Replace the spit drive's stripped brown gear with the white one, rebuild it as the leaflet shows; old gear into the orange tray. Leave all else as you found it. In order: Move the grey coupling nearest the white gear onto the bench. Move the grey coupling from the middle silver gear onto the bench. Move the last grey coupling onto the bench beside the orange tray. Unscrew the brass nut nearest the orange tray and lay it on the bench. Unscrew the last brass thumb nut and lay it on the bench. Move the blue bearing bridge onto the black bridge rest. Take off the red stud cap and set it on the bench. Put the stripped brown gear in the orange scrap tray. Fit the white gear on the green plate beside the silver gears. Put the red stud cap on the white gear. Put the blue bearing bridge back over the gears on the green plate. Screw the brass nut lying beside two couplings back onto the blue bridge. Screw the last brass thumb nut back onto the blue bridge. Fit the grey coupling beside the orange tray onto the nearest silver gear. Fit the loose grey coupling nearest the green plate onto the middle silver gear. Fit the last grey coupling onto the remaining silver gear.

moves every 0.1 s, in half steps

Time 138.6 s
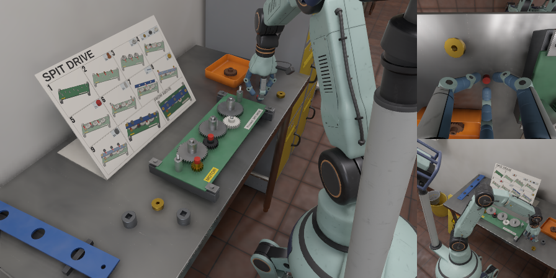C542 R546655477500600500413500450024t500481647i517510647m482511647e557545406

R500510500t500505500i495497500m505497500
Rt500505500i495497500m505497500
Rt500505500i495497500m504497500
Rt500505500i495497500m505497500
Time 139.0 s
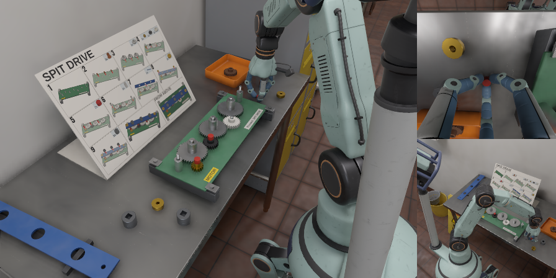C542 R546656477500600500413500450014t500486647i512507647m486508647e556545406

Rt500503499i496497498m504497498
R500504500t500506496i492495494m509495494
Rt500509494i487492491m514492491
Rm513493492
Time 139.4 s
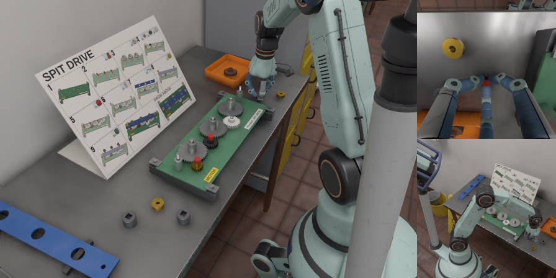C542 R546656477500600500413500450011t500487646i511506646m488507646e556545406

Ri488494493m512494493
hold
Rm512494494
hold
R500498500
R500488500
R498474499
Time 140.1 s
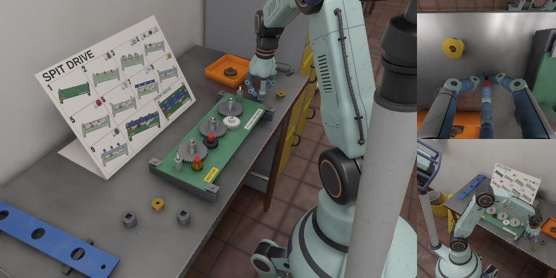C542 R546655477500600500413500450011t500487646i511506646m488507646e557545406

R496448493
R491428486
R480420466
R468426444
